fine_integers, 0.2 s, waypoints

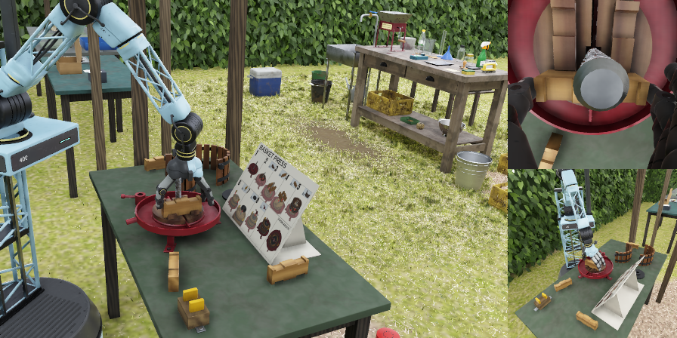R 650 133 138, -13 13 -98, 71 70 0, 129, tips 0 -78 176, 30 94 176, 0 74 179, -30 94 176. Base. Camera 1347 -1261 909, -28 88 -38, 94 33 6
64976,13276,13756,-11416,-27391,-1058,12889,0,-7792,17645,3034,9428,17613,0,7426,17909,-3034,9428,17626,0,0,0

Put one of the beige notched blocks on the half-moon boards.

64970,13280,13730,-11411,-27401,-1109,12999,0,-7858,17645,3034,9420,17620,0,7481,17901,-3034,9414,17630,-10,0,-3
